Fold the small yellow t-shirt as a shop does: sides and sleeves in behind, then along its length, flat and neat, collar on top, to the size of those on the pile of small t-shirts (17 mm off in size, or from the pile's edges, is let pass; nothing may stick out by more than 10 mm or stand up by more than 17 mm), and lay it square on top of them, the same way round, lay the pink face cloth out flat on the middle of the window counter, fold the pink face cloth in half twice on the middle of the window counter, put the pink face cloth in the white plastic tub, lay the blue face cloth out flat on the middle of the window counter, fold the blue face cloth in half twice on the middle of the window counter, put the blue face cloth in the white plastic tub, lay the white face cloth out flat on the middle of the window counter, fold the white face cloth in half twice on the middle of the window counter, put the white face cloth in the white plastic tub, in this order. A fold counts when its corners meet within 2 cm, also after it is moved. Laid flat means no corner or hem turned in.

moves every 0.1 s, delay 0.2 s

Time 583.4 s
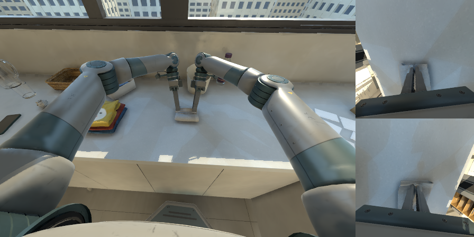C548 R528622377487590458499458409009e581557332 L504622379514590458502542591006e435551346 E506548

R500497504509500501512 L500497505509500500530
R500498506509500501500 L500498506509500501500
R500498508509500501500 L500498508509500501500
R500499511509500501500 L500499511509500501500
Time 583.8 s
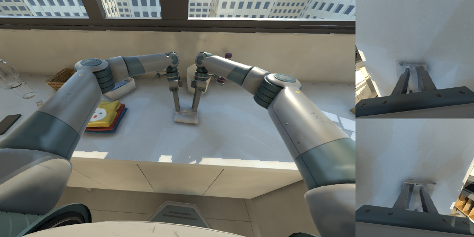C548 R528622379487593467499466406036e585556331 L504622380514593466502534594036e432549346 E506548

R500499514509500501500 L500499515509500500500
R500500519509501500500 L500500519509500500500
R500501522509500500500 L500501523509500500500
R500502524509500500500 L500502524509500500500
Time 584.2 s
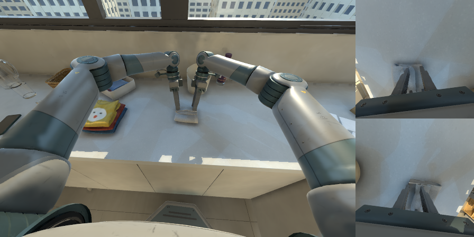C548 R528622383486596476499476403036e589555330 L504621385513596476501524597036e430547346 E506548

R500502524509500500500 L500502524509500500500
R500501520509500500500e496497501 L500501519509500500500e504497501
R500499515509500500500 L501500515509500499500
R501495509508500500500 L500495509508500500500
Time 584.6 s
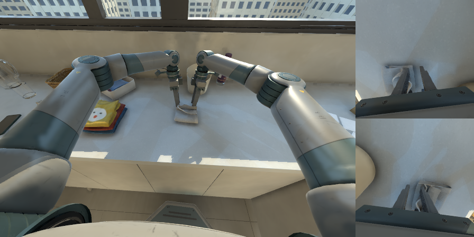C548 R528623391486598486499486401036e587555330 L504622393513598486501514599036e431547346 E506548

R501490505506500500500 L500490505506500500500
R501483502505500500500 L500482502505500500500
R500475501504500500500 L500475501505500500500
R500468500504500500500 L500468500504500500500
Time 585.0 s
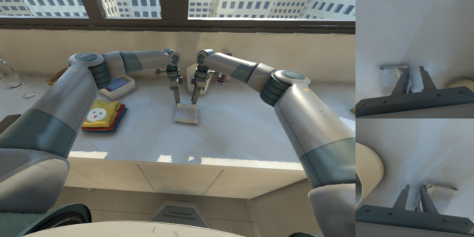C548 R529621395486599494499494400036e589553330 L504621397514599494502506600036e430545345 E506548

R499465499504500500500 L500466499504500500500
R500474499 L500474499
R500486498 L500486499
hold
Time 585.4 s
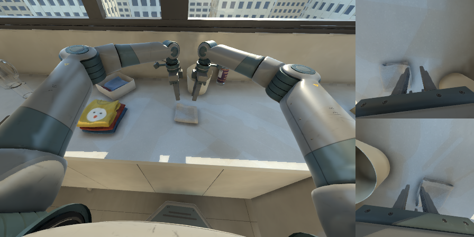C548 R528611395486599499499499400036e591548330 L504611397514599499501501600036e428540345 E506548

hold
R500499499
hold
hold
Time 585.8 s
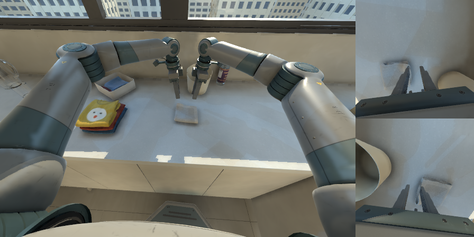C548 R528609395486599500499500400036e592546329 L504609397514599500501500600036e428538345 E506548

hold
R500499498 L500498498
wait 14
R507496496500502499500 L501499497
R515494492500504498500 L502500495500501501500
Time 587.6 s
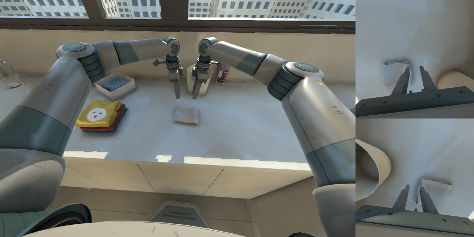C548 R528609395486599500499500400036e592546329 L504609397514599500501500600036e428538345 E506548

R523491488500505497500e517492495 L503500492500501502500e506496500
R527490485500506496500 L504500490501502502503e506497501
R530488483500506495500 L505500489501502502500e506498501
R533487480499507495500 L506501488500502503500e509500501
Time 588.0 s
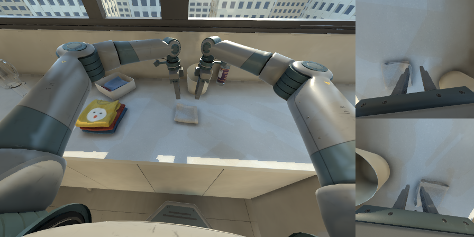C548 R533607393489599500495500400036e596545328 L505609396513599500502500600038e428537344 E506548

R536487477499508494500 L507502487500502503500
R539486474499509494500 L508503486500503503500
R542485471499510494500 L509504484500503503500
R544484467499510495500 L510504482500503503500
